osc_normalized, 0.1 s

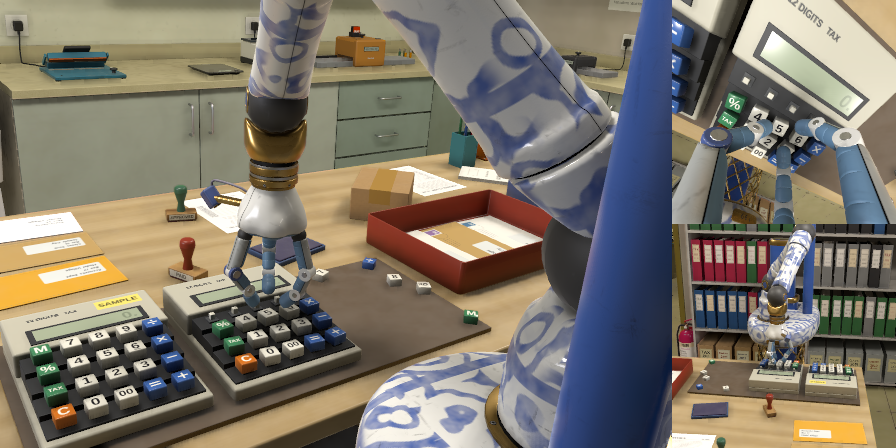R 465 113 88, 0 2 -100, 14 -99 -1, 31, tips 0 -23 146, 20 12 146, -21 12 146. Base. Camera -241 437 487, 80 -48 -36, -49 -87 6

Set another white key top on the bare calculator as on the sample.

[0.027, -0.172, 0.000, 0.000, 0.000, 0.000, 0.56, 0.000, 0.000, 0.000, 0.000, 0.000, 0.000, 0.000, 0.000, 0.000, 0.000, 0.000, 0.000]
